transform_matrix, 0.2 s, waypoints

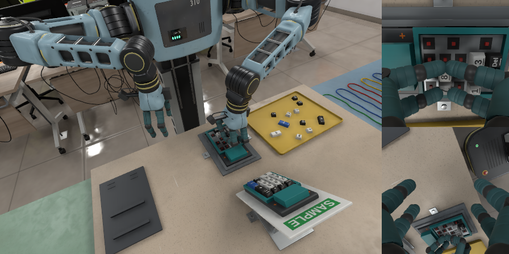R 368 -216 134, 0 0 -100, -90 43 0, 70, tips 19 -43 131, 19 43 131, -19 43 131, -19 -43 131. L 454 -26 29, 0 -17 -99, -100 1 0, 0, tips 19 7 108, 19 -7 109, -19 -10 109, -19 10 109. Base. Camera 817 -248 543, -67 18 -72, 39 91 -13
right matrix: -0.429 -0.903 -0.003 0.368 -0.903 0.429 0.002 -0.216 0.000 0.004 -1.000 0.134; gripper: 0.070; thumb: 0.019 -0.043 0.131; index: 0.019 0.043 0.131; middle: -0.019 0.043 0.131; ring: -0.019 -0.043 0.131
left matrix: -0.014 -1.000 -0.002 0.454 -0.986 0.014 -0.167 -0.026 0.167 0.000 -0.986 0.029; gripper: 0.000; thumb: 0.019 0.007 0.108; index: 0.019 -0.007 0.109; middle: -0.019 -0.010 0.109; ring: -0.019 0.010 0.109
base: 0.000 0.000 0.000

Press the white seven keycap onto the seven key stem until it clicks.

right matrix: -0.429 -0.903 -0.003 0.368 -0.903 0.429 0.001 -0.215 0.001 0.003 -1.000 0.134; thumb: 0.019 -0.044 0.131
left matrix: -0.008 -1.000 0.001 0.454 -0.985 0.008 -0.175 -0.026 0.175 -0.002 -0.985 0.030; thumb: 0.019 0.006 0.107; index: 0.019 -0.005 0.108; middle: -0.019 -0.007 0.107; ring: -0.019 0.007 0.107
base: 0.000 0.000 -0.001
